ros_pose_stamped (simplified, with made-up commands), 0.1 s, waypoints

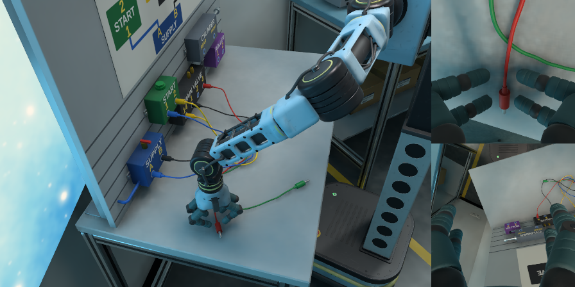R 279 -59 610, 0 0 -100, 0 100 0, 112, tips 19 -66 131, 19 66 131, -19 66 131, -19 -66 131. L 272 631 3, -4 4 -100, -72 -70 0, 26, tips 19 21 109, 19 -21 109, -19 -21 109, -19 21 109. Base. Camera -96 1108 835, 43 -59 -68, -85 -53 -7
right_pose: {position: {x: 0.2793, y: -0.0586, z: 0.6102}, orientation: {x: 0.000, y: -1.000, z: 0.001, w: 0.001}}
right_gripper: {position: 0.1117}
right_thumb: {thumb_x: 0.0186, thumb_y: -0.0658, thumb_z: 0.1312}
right_index: {index_x: 0.0186, index_y: 0.0657, index_z: 0.1312}
right_middle: {middle_x: -0.0186, middle_y: 0.0657, middle_z: 0.1312}
right_ring: {ring_x: -0.0186, ring_y: -0.0657, ring_z: 0.1312}
left_pose: {position: {x: 0.2720, y: 0.6308, z: 0.0028}, orientation: {x: -0.920, y: 0.390, z: 0.026, w: 0.012}}
left_gripper: {position: 0.0259}
left_thumb: {thumb_x: 0.0185, thumb_y: 0.0209, thumb_z: 0.1091}
left_index: {index_x: 0.0186, index_y: -0.0212, index_z: 0.1093}
left_middle: {middle_x: -0.0186, middle_y: -0.0205, middle_z: 0.1090}
left_ring: {ring_x: -0.0186, ring_y: 0.0212, ring_z: 0.1091}
base: {forward: 0.0000, left: 0.0000, turn_left: 0.000}

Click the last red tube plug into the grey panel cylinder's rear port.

right_pose: {position: {x: 0.2795, y: -0.0593, z: 0.6101}, orientation: {x: 0.000, y: -1.000, z: 0.000, w: 0.001}}
left_pose: {position: {x: 0.2721, y: 0.6308, z: -0.0065}, orientation: {x: -0.921, y: 0.389, z: 0.024, w: 0.011}}
left_gripper: {position: 0.0260}
left_thumb: {thumb_x: 0.0185, thumb_y: 0.0209, thumb_z: 0.1092}
left_index: {index_x: 0.0186, index_y: -0.0209, index_z: 0.1097}
left_middle: {middle_x: -0.0186, middle_y: -0.0204, middle_z: 0.1091}
left_ring: {ring_x: -0.0186, ring_y: 0.0214, ring_z: 0.1096}
base: {forward: -0.0003, left: -0.0001, turn_left: 0.000}
